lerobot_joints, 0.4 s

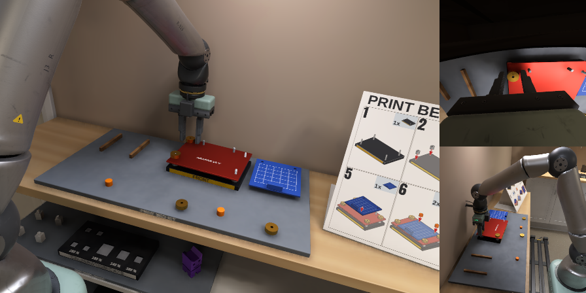R joints 21 23 8 101 -4 56 -10, 524 -128 914, 0 0 -100, -2 -100 0, 34. Torso joints 424. Camera -142 -354 1261, 87 18 -46, 25 -96 9
{"j1.pos": 21.3, "j2.pos": 23.2, "j3.pos": 8.4, "j4.pos": 101.5, "j5.pos": -4.3, "j6.pos": 55.8, "j7.pos": -10.3, "grip.pos": 31, "t1.pos": 424.1}

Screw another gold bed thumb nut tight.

{"j1.pos": 31.0, "j2.pos": 24.1, "j3.pos": 20.7, "j4.pos": 101.7, "j5.pos": -10.4, "j6.pos": 56.0, "j7.pos": -56.8, "grip.pos": 31, "t1.pos": 424.3}
